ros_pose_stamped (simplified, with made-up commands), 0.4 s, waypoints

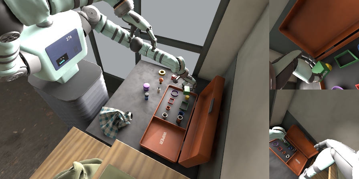R 472 57 1227, 0 0 -100, 100 0 0, 81, tips 13 -10 103, 18 89 104, 3 90 105. L 675 295 824, 0 1 -100, -95 -30 0, 29, tips 13 -17 104, 18 -58 105, 3 -59 105. Base. Camera 677 -357 1527, -32 55 -77, 88 47 -3
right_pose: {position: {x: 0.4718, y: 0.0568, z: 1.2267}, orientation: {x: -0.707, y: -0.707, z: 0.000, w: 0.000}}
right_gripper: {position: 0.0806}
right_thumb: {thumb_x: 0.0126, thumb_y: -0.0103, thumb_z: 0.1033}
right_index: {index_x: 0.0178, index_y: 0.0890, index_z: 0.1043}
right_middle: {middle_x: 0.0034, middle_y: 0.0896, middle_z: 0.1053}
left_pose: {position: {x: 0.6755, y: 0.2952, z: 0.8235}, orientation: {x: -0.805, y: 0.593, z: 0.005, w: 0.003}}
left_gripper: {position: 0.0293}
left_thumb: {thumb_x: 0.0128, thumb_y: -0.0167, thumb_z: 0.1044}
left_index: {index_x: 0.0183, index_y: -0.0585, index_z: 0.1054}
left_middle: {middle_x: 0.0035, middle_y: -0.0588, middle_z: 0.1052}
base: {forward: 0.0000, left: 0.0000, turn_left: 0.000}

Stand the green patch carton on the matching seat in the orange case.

right_pose: {position: {x: 0.4712, y: 0.0571, z: 1.2269}, orientation: {x: -0.707, y: -0.707, z: 0.000, w: 0.000}}
left_pose: {position: {x: 0.6938, y: 0.2192, z: 0.8082}, orientation: {x: -0.724, y: 0.689, z: 0.002, w: 0.002}}
left_gripper: {position: 0.0144}
left_thumb: {thumb_x: 0.0136, thumb_y: -0.0277, thumb_z: 0.1026}
left_index: {index_x: 0.0174, index_y: -0.0521, index_z: 0.1038}
left_middle: {middle_x: 0.0036, middle_y: -0.0548, middle_z: 0.1041}
base: {forward: 0.0000, left: 0.0001, turn_left: 0.000}
